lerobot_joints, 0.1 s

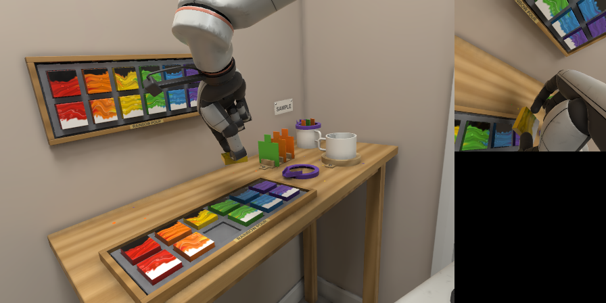R joints -44 -3 110 -67 83 42, 486 213 114, -6 -29 -95, 98 -22 1, 26, tips 23 33 155, 24 97 157, 9 64 89, -14 61 80, -31 59 72. Torso joints 326. Base. Camera -29 474 280, 87 -42 -26, -45 -89 -10
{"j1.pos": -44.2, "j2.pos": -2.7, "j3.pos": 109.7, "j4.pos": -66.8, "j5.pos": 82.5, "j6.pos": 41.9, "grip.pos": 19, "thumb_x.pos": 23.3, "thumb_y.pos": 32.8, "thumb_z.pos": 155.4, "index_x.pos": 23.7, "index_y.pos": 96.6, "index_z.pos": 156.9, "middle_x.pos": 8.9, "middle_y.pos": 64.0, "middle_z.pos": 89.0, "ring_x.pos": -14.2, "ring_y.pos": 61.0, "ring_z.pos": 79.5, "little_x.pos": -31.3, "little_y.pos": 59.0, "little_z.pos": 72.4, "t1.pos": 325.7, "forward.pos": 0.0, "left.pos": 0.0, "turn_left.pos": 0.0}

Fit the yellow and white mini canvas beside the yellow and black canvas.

{"j1.pos": -47.3, "j2.pos": 1.3, "j3.pos": 105.3, "j4.pos": -69.6, "j5.pos": 94.1, "j6.pos": 45.5, "grip.pos": 8, "thumb_x.pos": 24.2, "thumb_y.pos": 40.9, "thumb_z.pos": 153.3, "index_x.pos": 24.7, "index_y.pos": 88.7, "index_z.pos": 153.8, "middle_x.pos": 8.9, "middle_y.pos": 64.0, "middle_z.pos": 89.0, "ring_x.pos": -14.4, "ring_y.pos": 61.4, "ring_z.pos": 79.2, "little_x.pos": -30.5, "little_y.pos": 58.5, "little_z.pos": 72.5, "t1.pos": 325.7, "forward.pos": -0.1, "left.pos": 0.1, "turn_left.pos": 0.0}
